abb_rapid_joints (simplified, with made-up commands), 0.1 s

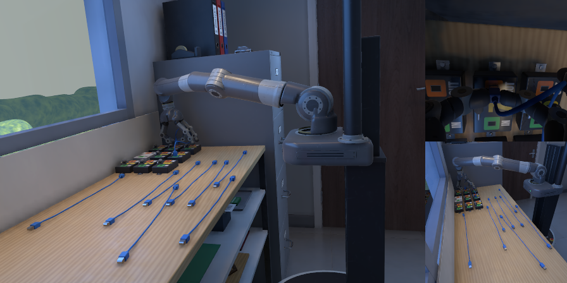R joints 4 72 -53 36 -102 -107 0, 751 -265 46, -10 -6 -99, -99 -3 11, 9, tips 0 -19 158, 30 95 176, 0 13 159, -30 94 176. Torso joints 710. Base. Camera -11 1330 378, 33 -92 -19, -94 -32 -9
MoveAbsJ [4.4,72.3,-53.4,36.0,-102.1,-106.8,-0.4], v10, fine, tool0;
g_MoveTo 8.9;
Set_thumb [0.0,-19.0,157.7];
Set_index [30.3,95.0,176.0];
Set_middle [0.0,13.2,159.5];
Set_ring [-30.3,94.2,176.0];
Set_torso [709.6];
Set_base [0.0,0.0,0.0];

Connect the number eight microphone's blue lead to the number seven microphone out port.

MoveAbsJ [4.5,72.6,-53.3,35.8,-102.1,-106.8,-0.3], v20, fine, tool0;
g_MoveTo 0.0;
Set_thumb [0.0,5.1,141.5];
Set_index [30.3,94.9,176.0];
Set_middle [0.0,-23.0,131.2];
Set_ring [-30.3,95.0,176.1];
Set_base [0.1,0.0,0.0];
